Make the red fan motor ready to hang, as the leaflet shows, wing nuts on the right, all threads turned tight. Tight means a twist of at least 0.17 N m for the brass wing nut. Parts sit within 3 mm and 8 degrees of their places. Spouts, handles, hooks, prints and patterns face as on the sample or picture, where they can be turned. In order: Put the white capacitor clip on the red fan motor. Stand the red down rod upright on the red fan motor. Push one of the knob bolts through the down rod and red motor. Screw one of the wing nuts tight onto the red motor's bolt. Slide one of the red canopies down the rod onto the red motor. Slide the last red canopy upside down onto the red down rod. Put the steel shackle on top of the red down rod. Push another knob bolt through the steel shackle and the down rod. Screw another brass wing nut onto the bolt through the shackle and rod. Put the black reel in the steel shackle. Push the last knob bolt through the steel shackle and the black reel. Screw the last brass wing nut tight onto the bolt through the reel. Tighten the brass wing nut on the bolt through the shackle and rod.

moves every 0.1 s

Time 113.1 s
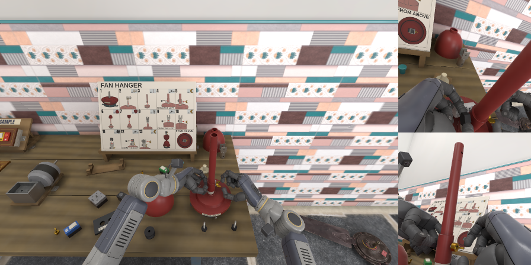C536 R519632353416536540490416554006t517532606i518562608m506543574r490541566l478540559e560638244 L508632351581557489499483401005t520468607i519440608m506455563r490457556l478459551e433633266 E500536

R500498500515499500500 L500499499493500500500
R500498499
L500499498500500500500
hold
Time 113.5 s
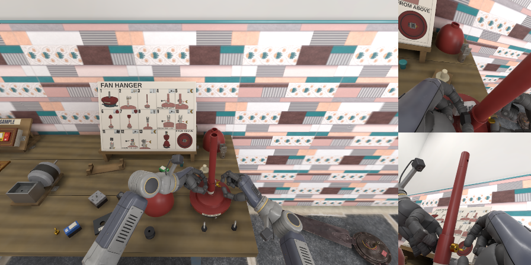C536 R519631353416532543490412547006t517532606i518562608m506543574r490541566l478540559e561638246 L508632351581557487499479402005t520468607i519440608m506455563r490457556l478459551e433632268 E500536

hold
R492498499500501500500t500502500i500497500 L500500500500501500500
R485498500500502500500t500504500i500495500 L500499500500502500500t501486493i502514491
R488498499 Lt500487494i501514492
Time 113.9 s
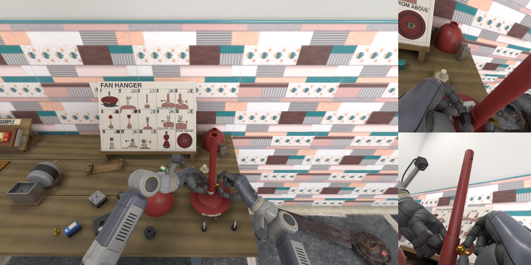C536 R515631353416533544491412547002t517534606i518560608m506543574r490541566l478540559e560638245 L508632351581557486497479402005t520468607i518440608m506455563r490457556l478459551e433632269 E500536

R496499499498501500500t500503500i500496500 L499500499502501500500t500488494i502513493
R499500499486502500500t500499500i500498499 L500500499508501500500
R500500499473503501500t501504497i501495497m500500498r500500498l501500498 L501499498515500500500t501489495i496512492
R500500498468504501500t502508495i502491494m500500497r500500497e501500493 L501499498518500499500i500512493
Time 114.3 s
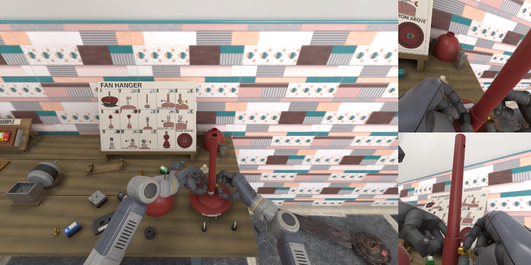C536 R515631353417541538493424565002t517534606i518558608m506543574r490541566l479540559e558638242 L508632351581558492497491400005t519468607i519440608m506455563r490457556l478459551e434634264 E500536

R500500498468504501500t502507496i502492495m500500497l501500497 L500500499518500499500t501490495
R500499499468504501500i501493496m500500497r500500497 L500499499518500500500
R500499499468504501500i501492495m500500497r500500497l500500498 L500499500519500500500
R500499499467505501500m500500497l500500498 L500500499519500499500
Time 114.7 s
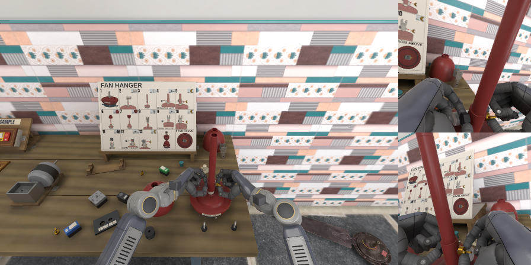C536 R515632352418555517499469595000t517535605i518558608m506543569r490541561l479540556e562638244 L508632352582557510496522403005t519468607i518440608m506455563r490457556l478459551e436637255 E500536

R500500499464506501500t501503499i501495497m500500497r500500497l500500498 L500500499520500499500
R500500499463507501500t501502499i501496498m500500497l500501498 L500499499521500499500e503503483
R501500499464509502500m500500497r500500497l500501498 L500499499520500499500
R500500499468511503500m500500497l500501498 L500500499517499499500
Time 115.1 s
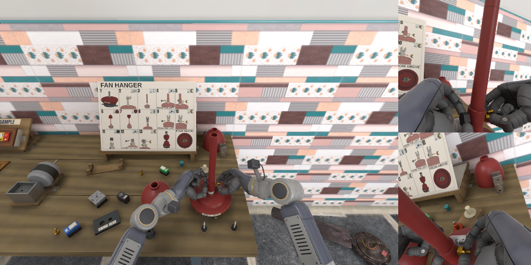C536 R515632351417556498508516598001t517535605i519558608m507544566r491540559l479541554e572634257 L508631353583551524497547412005t519468607i518440608m506455563r490457556l478459551e438638247 E500536

R500499498472512503500r499501498l500501498 L500500499516499500500
R500499498473512503500m500501498l500501498 L500499498516500500500
R500499499471511504500 L500499499516500500500
R500499499468509506500r500501499 L500500499518500500500
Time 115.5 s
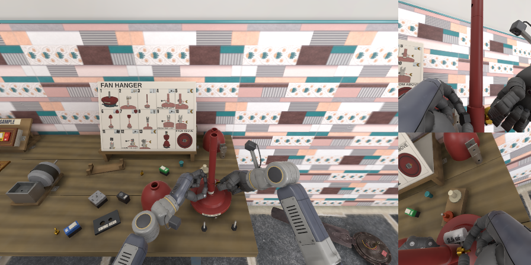C536 R515632351413547488523562575001t517535605i519558608m507544563r490541557l478542551e575629268 L508631353583542537498569428005t519468607i518440608m506455563r490457556l478459551e441638243 E500536

R499500499466508507500m500501499 L500499499520501500500
R499500499472506506500 L500499499517500499500
R499499499485503503500r500501499 L500499499509500499500
L500499499503500500500
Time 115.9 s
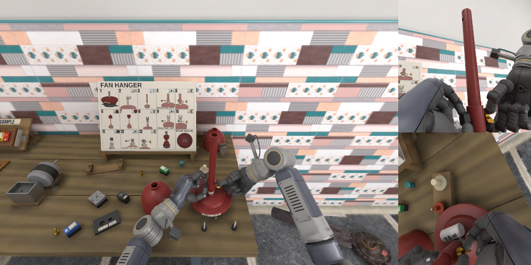C536 R515631350408535481522584549002t518535605i519558607m506545562r490542556l478542551e576624278 L508631353583533544498582442005t519468607i518440608m506455563r490457556l478459551e442639243 E500536

Rt501502499
hold
hold
Rt501504499i501495498
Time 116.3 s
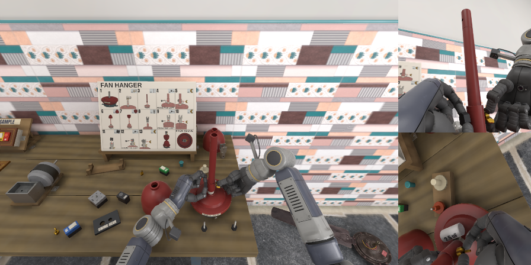C536 R515631350408535481522584549002t518535605i519558607m506545562r490543556l478542551e576624278 L508631353583533545498582442005t519468607i518440608m506455563r490457556l478459551e441638244 E500536

R499500499 Lt499490495
R499501499
Rt501505498i501494497
Rt501506498i501493497
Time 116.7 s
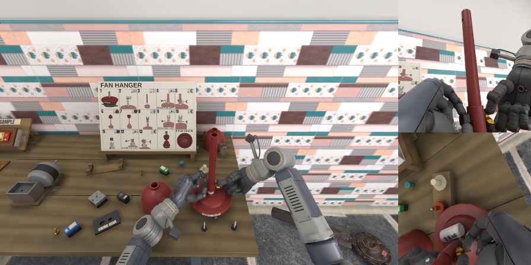C536 R515631350408535481522584549002t518535606i519557608m506545562r490543556l478542551e576624278 L508631353583533545498582443005t519468607i518440608m506455563r490457556l478459551e441639244 E500536

Rt501508497i501492496
Rt501507497i501493496 Lt500489495i503513492
R500500499t500503499i500498499 Lt500486493i503515490
R501500499502499499500t500499500i500501500 Li503516490
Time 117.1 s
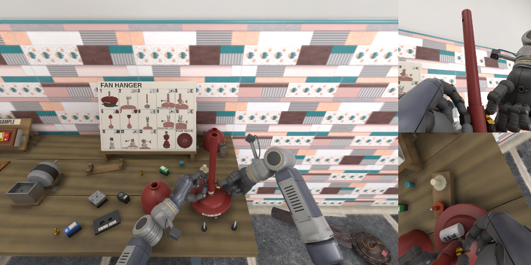C536 R515631350408535481522584550002t518534606i519557608m506545562r490543556l478542551e576624278 L508631353583533545498582443005t518468607i521440608m506455563r490457556l478459551e442638244 E500536

R504500499513496497500t500498500i500502500 L501500498493500500500
R508500500526494495500t500497500i500504500 L501500498485500501500
R510499499532492494500 L501500498482500501500
R509499499533491494500i500503500m500499502r500499501l500499501 L501500499481500501500
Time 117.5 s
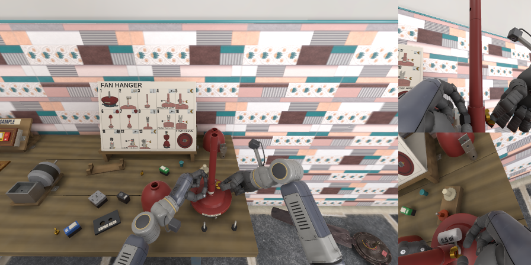C536 R519632350414549488521557580007t518531606i519561608m506545562r490543556l478542551e575629269 L508631353583543536498567426005t518468607i521440608m506455563r490457556l478459551e441639243 E500536

R506499499534491495500i499502500m500499506r500497503 L501500499481500501500
R503499500534489497500r500498506l501498505 L501500499481500500500
R502499500534488497500m500500506l501499504e489511470 L500499499481500500500
R502500499534488497500m500500506r500500503 L500500499481500501500t502485492
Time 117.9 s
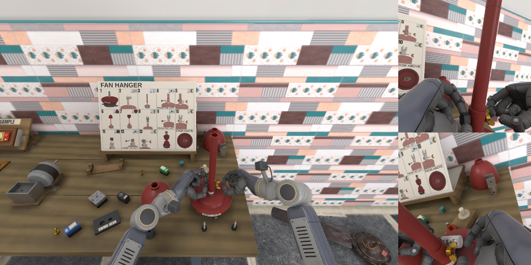C536 R521632351418557501507508599007t518531606i518562608m506544569r490540561l479540555e570635255 L508632353583552522497543410005t518468607i521440608m506455563r490457556l478459551e438638247 E500536

R501500499534491498500r500500502l501498503 L500500499481500501500
R500500499534494499500m500500502r500500502l500499503 L500500499480500501500
R499500499534495499500m500500502r500500502 L500499499480500501500
R499500499534496498500r500500502 L499499499481500500500
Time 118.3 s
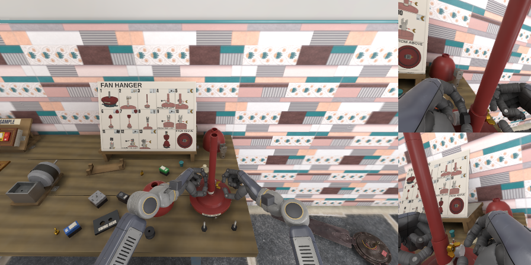C536 R520632352418552522498458591007t518531606i518562608m507544573r490540564l479539558e562638244 L508632352582557506497515401005t518468607i521440608m506455563r490457556l478459551e435636255 E500536

R499500499534496498500r500500502l500500501 L499499499481500500500
R497499499534496499500r500500502l500500501 L500499499481500500500
R496499499535496499500 L500500499481500501500
R497499500533496499500 L500499499482500501500
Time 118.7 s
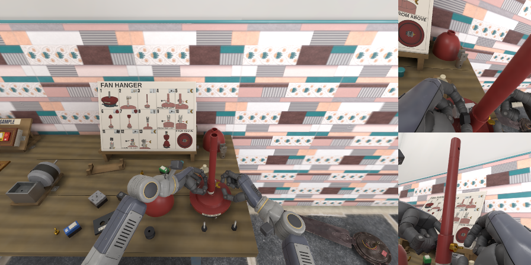C536 R519632353417538541492419559007t518531606i518562608m507544574r490540566l478539559e559638242 L508632351581558489497486401005t518468607i521440608m506455563r490457556l478459551e432633265 E500536

R499498500522498500500 L500499499489500500500
hold
hold
hold
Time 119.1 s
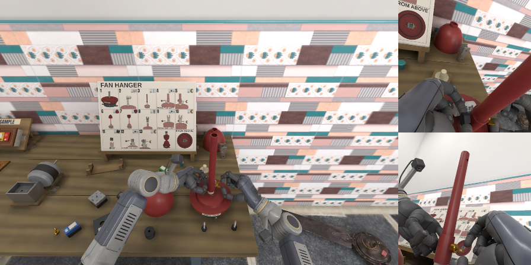C536 R519631353416532544491412547007t518531606i518562608m507544574r490540566l478539559e560638244 L508632351581557486497479402005t518468607i521440608m506455563r490457556l478459551e432631269 E500536

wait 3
R500499499
hold
hold
R492499499500498500500t500505501i501495500 L500499499500499500500t503486493i501515491
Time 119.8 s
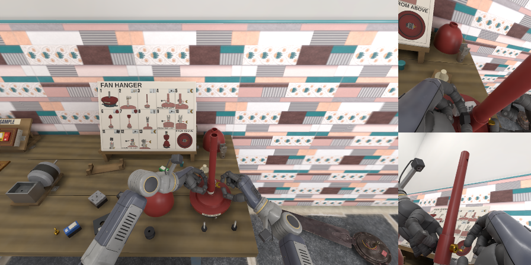C536 R519631353416532544491412548007t518531606i518562608m507544574r490540566l478539559e560638244 L508632351581557486497479402005t518468607i520440608m506455563r490457556l478459551e432631269 E500536

R485498499500497500500 L500499498500498500500
R489499499t500504500 Lt503488494i501513492
R495500499498500500500t500502500i500500499 L500500499501499500500i503512493
R497501498486501500500t500499499i500498499 L500499499508500500500t501488494
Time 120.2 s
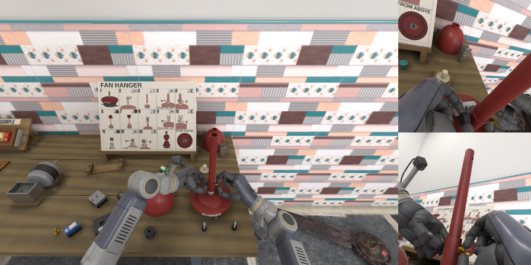C536 R515631353415534541490415551001t518536607i519559608m507544574r490540566l478539559e561638245 L507632351581557489499481402005t519468607i519440608m506455563r490457556l478459551e432632268 E500536

R498501498473502500500t501503497i501494497m500500498r500500498l501501499 L501499499516500500500
R498500499467504499500t501506495i502490495m500500497r500500497l501501497 L501499499519500500500t501489495
R499500499466505499500t502508495i502489495 L501499499519500500500
R499500498467504500500t501509496m500500497r500500497e511498506 L501500499519500500500
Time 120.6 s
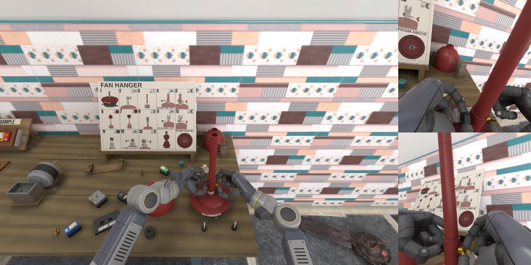C536 R515632352417550525494449586001t517535605i519558607m507544571r490540563l479540557e560638243 L507632352581558505499509400005t519468607i521440608m506455563r490457556l478459551e435635259 E500536

R499500498467504500500i501489495m500500497r500500497l500500498 L501500498519500500500i499512493
R500500498466505500500m500500497l500500498 L501499498519500500500
R500500499464506500500t502509496m500500497r500500497l500501498 L501499498520500500500
R499500499462507500500 L500500499521500499500
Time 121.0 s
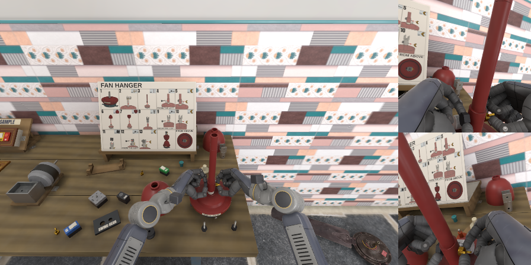C536 R515632352418557505500492600000t517536605i519558608m507544568r490540560l479540555e568636251 L508632352582555519499534406005t519468607i518440608m506455563r490457556l478459551e438638249 E500536

R499500499465509501500i502489493m500500497r500501497l500501498 L500500499520500499500e502502486
R499500499469511502500 L500500499517500500500
R499500498472512503500m500500497l500501498 L500500499516500500500
R500500498473512503500t502508497r500501498l500501498 L501499499516500500500
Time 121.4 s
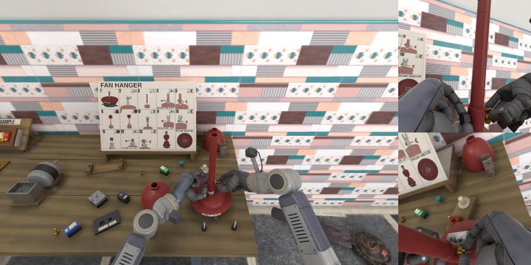C536 R515632351415552490517544588000t517536605i518558608m507544564r490541557l478541552e574631264 L508631353582546534499561421005t519468607i518440608m506455563r490457556l478459551e440638244 E500536

R500500499471510503500 L501499499516500500500
R499500500468508505500m500501499r499501499 L501500499518500500500
R499500499466507506500 L500500499519500500500
R498500499473506505500m500501499r499502499 L500499499516499500500
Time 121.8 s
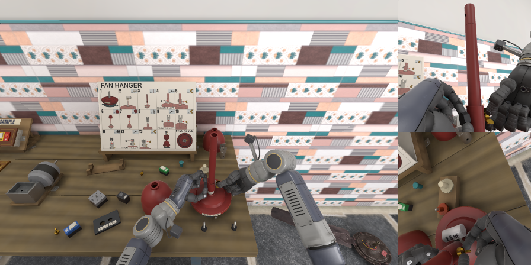C536 R515631350410540481521577560001t517535605i518558608m507545563r490542556l478542551e576625276 L508631353582536544499577437005t520468607i518440608m506455563r490457556l478459551e441639243 E500536

R498500499486503502500 L500499499509499500500
hold
L500499499
Rt501507497i502490494
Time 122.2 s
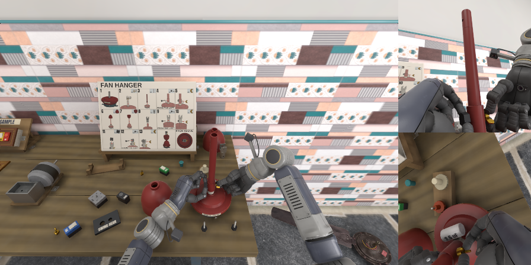C536 R515631350409536478521584550001t517535605i518557608m507545563r490543555l478542551e576623279 L508631353582533547500582443005t520468607i518440608m506455563r490457556l478459551e442639243 E500536

R499500499t501504499i501494497 Lt500486493i503514491
R500500499t500501500i500499500 Lt500485493i503515491
R502500499507498500500t500499500i500502500 L500499499496500500500
R506499499520495497500t500497501i500503500 L501500499489501500500t501485492
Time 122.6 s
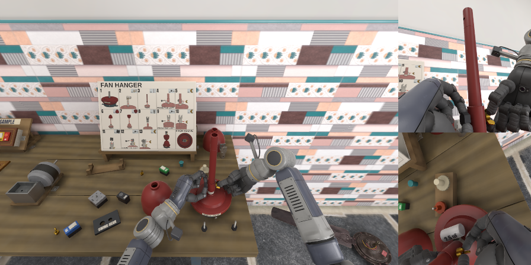C536 R516631350410538479521580557002t517534606i518558608m507545563r490543555l478542551e576624278 L508631353582535545500579439005t519468607i520440608m506455563r490457556l478459551e442639242 E500536

R509499500530493495500t500496501i499504500 L501500498483501500500
R509500500534492495500t500498500i499504500m500500501r500500501 L500499498481500501500
R508500499534491495500m500499505l500499501e496516467 L501499499481500501500
R505499499534489497500m500499506r500498506l501498505 L501499499482500500500e496499507
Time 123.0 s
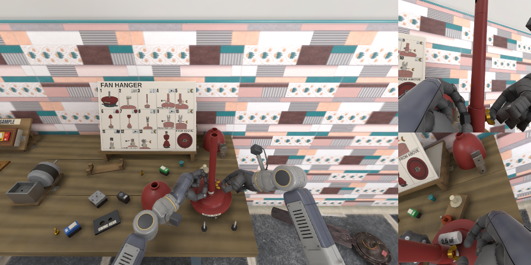C536 R520632351416553491515540590007t517532606i518562608m507544565r490543556l478541551e575631265 L508631353582547533499559419005t519468607i521440608m506455563r490457556l478459551e440638243 E500536

R502499500534488498500m500500506r500498504l500498504 L500499499481500500500
R502500500534488498500m500500506r500498507l501498506 L500500499481500500500
R501500499534490498500m500499505r500500504 L500500499481500500500
R501500499534493499500m500500502l501500504 L500499499481499500500
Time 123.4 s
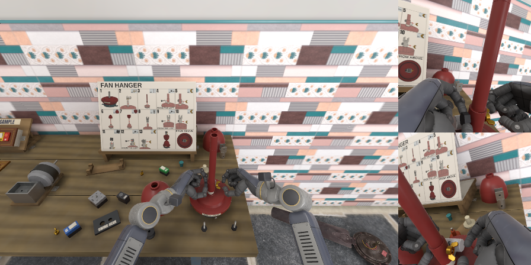C536 R520632352418556506500489599006t517532606i518563608m507544573r490541564l479539558e568636252 L508632352582555518499533406005t519468607i521440608m506455563r490457556l478459551e438638248 E500536

R500499499534495499500m500500502r500500502l501500502 L499499499481499500500
R500500499534496499500l500500501 L499499499481500500500
R499500499534495500500 L500499499481500500500
R497500499534495500500r500499501 L500500499481500500500
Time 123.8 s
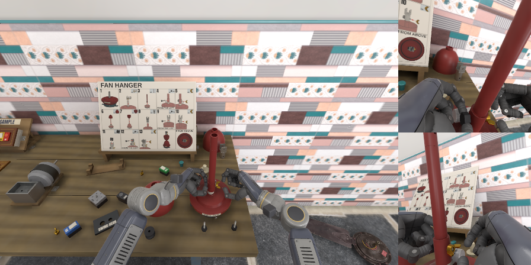C536 R520632353417548528493442581007t517532606i518563608m507544574r490541565l478539559e561638243 L508632352581558502499505400005t519468607i521440608m506455563r490457556l478459551e435636257 E500536

R496500499534496500500 L500500499481500500500
R496499499535496500500 L500499499481500500500
R498498500529497500500 L500499499484500500500
R500498500515499500500
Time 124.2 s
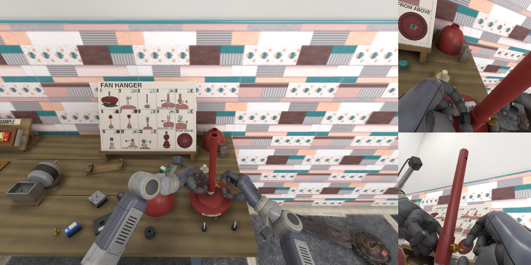C536 R519631353415534541490414550007t517532606i518563608m507544574r490540566l478539559e561638245 L508632351581557488500481402005t519468607i521440608m506455563r490457556l478459551e432632267 E500536

hold
hold
hold
R492499499t500505500i501494499 L500500499500500500500
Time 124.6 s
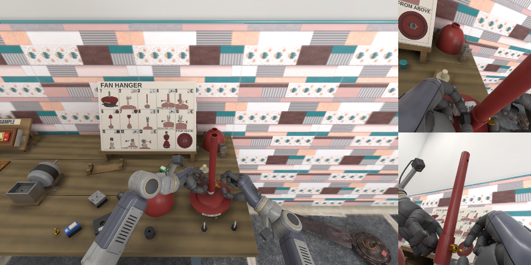C536 R519631353415532542490412547007t517532606i518563608m507544574r490540566l478539559e561638246 L508632351581557488500480402005t519468607i521440608m506455563r490457556l478459551e432632268 E500536

R486499498500499500500 Lt502487493i500514491
R489499498i501495500 L500499499500499500500
R496499498498500500500i499500500 L500499498501500500500t502488494i498513492
R498500498486501499500t501499499i500498499 L501498497508500500500t503489495i494512493
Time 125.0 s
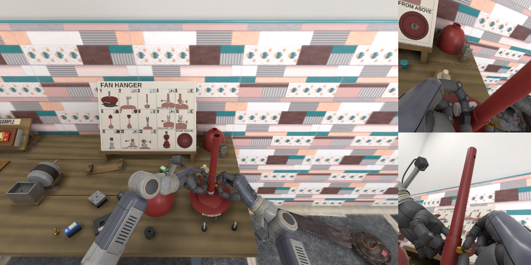C536 R515631353415534540490414551001t517536606i518559608m507544574r490540566l478539559e561638245 L508632351582557489500481402004t518467606i522441607m506455563r490457556l478459551e432632267 E500536

R498500498472502499500t501503497i501495497m500500498r500501498l501501498 L501499498516500500500
R499499498467504500500t501506496i502490495m500500497r500500497 L499501499519500501500t504490496i500511494
R500500499466505500500t501509495i502490495l501501497 L500500499520500500500i499512493
R500500499466504500500i502489495m500500497r500500497e512498507 L500499499520500500500t502491496
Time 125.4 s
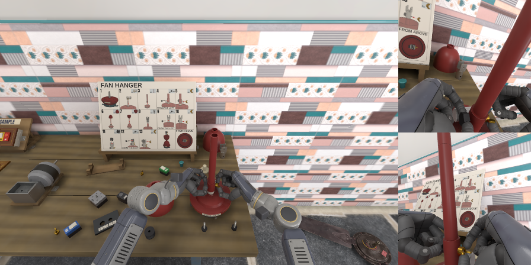C536 R515632352417550523493449586001t517535605i518558608m507544571r490540563l479540557e560638243 L508632352582558506500509400004t520467606i519440608m506455563r490457556l478459551e435636258 E500536

R500500499466504499500t502509495m500500497r500500497l501500498 L500499499519500500500i501511494
R500500499464506499500t502509496m500500497l500500498 L501500499520500500500
R500500499462507500500i502489494m500500497r500500497l500500498 L500500499521500500500
R500500499462508500500 L500499499522500500500e503503483
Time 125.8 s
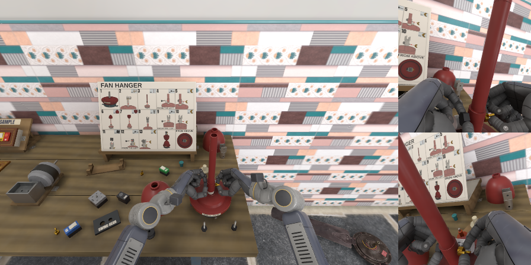C536 R515632351418557500501501600000t517536605i518558608m507544567r490540560l479540554e568636252 L508632352582553522500539408004t521467606i518440608m506455563r490457556l478459551e438638248 E500536

R500500499465509501500m500500497r500501497l500501498 L500500499520500500500
R500500499469511502500 L500500499517499501500
R500500499472512502500m500500497r500501498l500501498 L500499499516499501500
R500500499473512502500 L500499499516500500500t499491497
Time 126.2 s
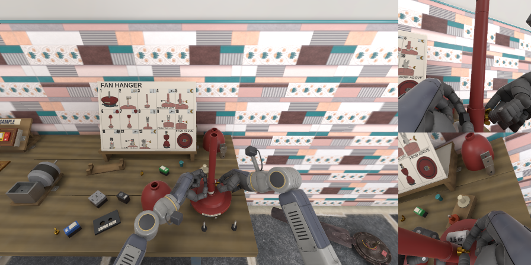C536 R515632351415551489516546587000t517536605i518558609m507544564r490541557l478541552e574631265 L508631353581546536500562421004t521467606i518440608m506455563r490457556l478459551e440638243 E500536

R500500500471510503500t501507497m500501498r500501498l500501498 L500500499516500500500
R499500500469508504500t501507498 L500500499518500500500
R499500500468507505500t501507498i502491494r500501499 L500500499519500500500
R499499499475505505500t501507498r499501500 L500499499515500500500
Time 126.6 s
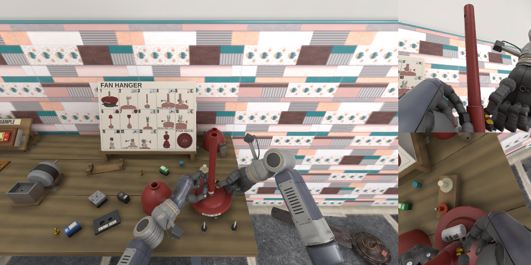C536 R515631350410538478521581556001t517535606i518557609m507545563r490542556l478542551e576625277 L508631353582535546500580440005t520467606i518440608m506455563r490457556l478459551e442639242 E500536

R499499499488503502500t501506498i502492495
R499499499497501501500 L500499499502500501500
R499499499t501505498i501493495
L500499499501500500500
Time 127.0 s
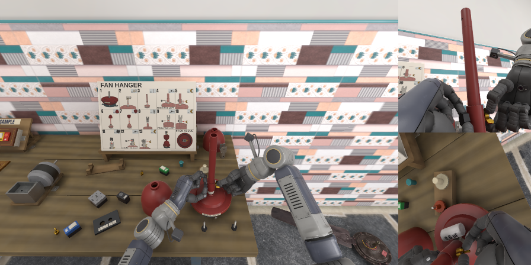C536 R515631350409535477520584550001t517535606i519557609m507545563r489543556l478542551e576623279 L508631353581534547500582442005t520467606i518440608m506455563r490457556l478459551e442639242 E500536

hold
hold
R500499499t501502499i501497498 Lt499487494i503514491
R502500499502499499500t500500501i500499500 L500499498499500500500i503515490
R505500500514496497500t500498500i500502500 L500499498492500500500t500485493i504516490
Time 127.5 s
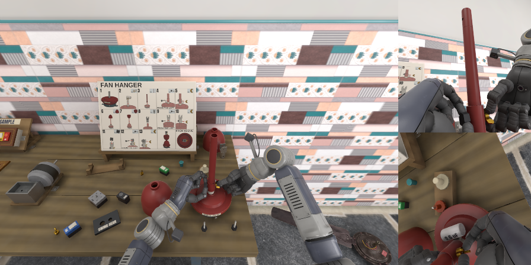C536 R515631350409535477520584551001t517535606i518557609m507545563r489543556l478542551e576623279 L508631353582533547500582443005t520468606i519440608m506455563r490457556l478459551e442639242 E500536

R508499500527494496500t500497501i499503500 L500500499485500500500
R509499499532492495500t500496499i499505500 L500500499482500500500
R508500499532492495500t500499500i499504500m500499504r500499502l500499503 L500499499482500500500
R505500500532491497500m500499506r500498506e495515468 L500499499482500500500
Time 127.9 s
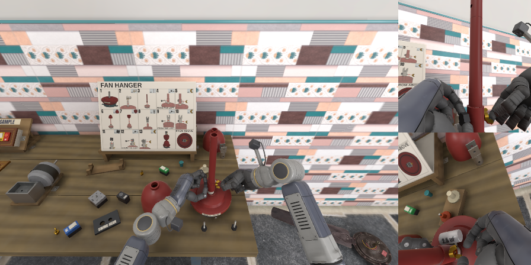C536 R519632351414549485518556581006t517531606i518561609m507545563r489543556l478542551e575630267 L508631353582543539500567426005t519467607i518440608m506455563r490457556l478459551e440639243 E500536

R503500500532489498500i500501499r500500505l501498506 L499499499482500500500
R502499499533488498500m499500506r500499503l501499503 L499500499481500499500
R501500499534488498500m499500505r500500502 L499500499481500499500
R501500499534491499500m500500502r500500502l500500502 L499500499481499500500
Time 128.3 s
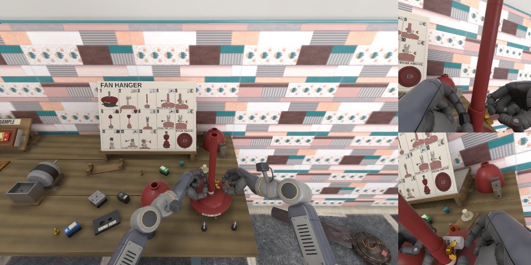C536 R520632351417556497504510599006t517532606i518562608m506544570r490541562l478540556e570635254 L508632352582552525500544410005t519467607i518441608m506455563r490457556l478459551e438638247 E500536

R500500499534494500500m500500502r500500502 L499500500480499500500
R500500499534495500500m500500502r500500502 L499499500480500500500
R500500499534496500500r500500502l500500502 L500499500481500500500
R499500500534496500500 L500500500481500500500
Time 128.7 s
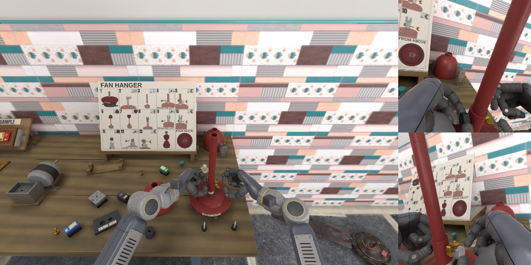C536 R521632353417552521494454588006t517532606i518563608m506544573r490541564l478540558e561638245 L508632352581558507500512401005t519467607i518441608m506455563r490457556l478459551e434636256 E500536

R497500499535496500500m500500501r500500501l501500501 L500500499481500500500
R496499499535496500500r500499501 L500500499481500500500t500485493
R496499500534496500500l501499501 L500500499482500500500
R498498500523497500500 L500499499488500500500
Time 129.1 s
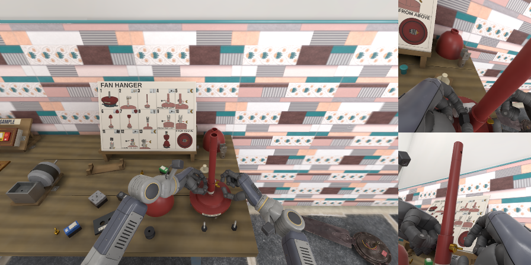C536 R519632353415536539489416554006t517532606i518563608m506543574r490540566l479540559e561638246 L508632351581557491501483401005t519467607i518441608m506455563r490457556l478459551e432632267 E500536

R500498500509499501500
hold
hold
R491499498t500502500i500498500 L500500499500501500500
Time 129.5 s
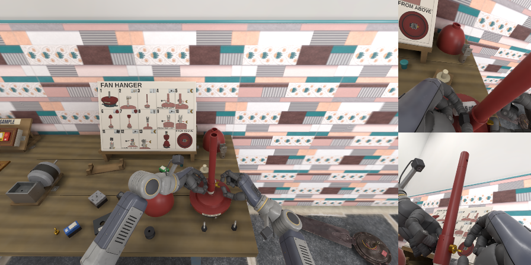C536 R519631354415532541490412547006t517532606i518563608m506543574r490540566l479539560e561638247 L508632351581557489501480402005t519467607i518441608m506455563r490457556l478459551e431632268 E500536

R484499499500501499500t500505500i500495500 Lt499486494
R487499499t500504500 Lt499487494i503515491
R496499499498501500500i500496500 L500499499501500500500t499488495i503514492
R499500498486501500500t500499500i500499499 L500499499508500500500
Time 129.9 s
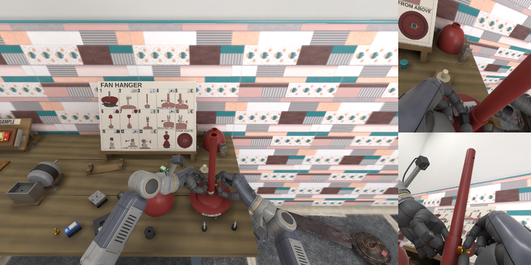C536 R515631353415533542490413548001t517535606i518559608m506543574r490540566l479539560e560638246 L508632351581557488500480402005t518467607i519440608m506455563r490457556l478459551e431632268 E500536

R499500498473502500500t501501498i501497498m500500498r500500498l500500498 L501499498516500500500t500489495
R499499498467504500500m500500497r500500497 L500500498519500500500i502513492
R499500499466505500500t501503499l501500497 L500500499519500500500
R500500499467505500500i500496499m500500497r500501498l501501498e511498507 L500500499519500500500
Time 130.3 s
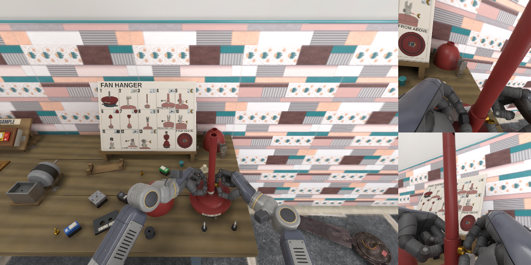C536 R514632353417549527493443582001t517535605i519558607m506543572r490540564l479539558e559638243 L508632352581558503500506400005t518467606i518440608m506455563r490457556l478459551e434635259 E500536

R500499499467504500500r500501498 L500500499519500500500t500490496
R500500499465505500500l500501499 L500500499519500500500
R499500499463507500500m500500499r500500498l500500499 L500500498520500500500
R500500499461508500500t502503499m500500498l500500499 L501500498522500500500
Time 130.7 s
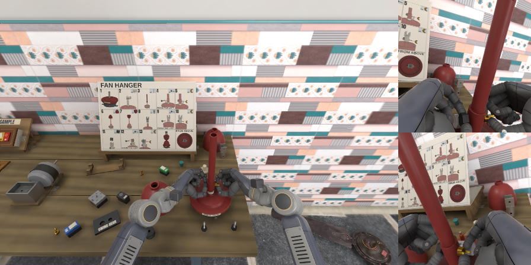C536 R515632352418557505500492600001t516535606i518558608m506543570r490541562l479540556e567636252 L508632352582554520499534406005t518467606i518440608m506455563r490457556l478459551e437638249 E500536

R500499499464509501500l500500499 L500500499520500500500e502502486
R500499499469511502500t502504498i501496497r500501499 L500500499517500500500
R499499499472512503500t502505498i501495497r500501499l500500499 L500500499516500500500
R499499499473512503500t502506497i501494497m500501499 L500500498516500500500
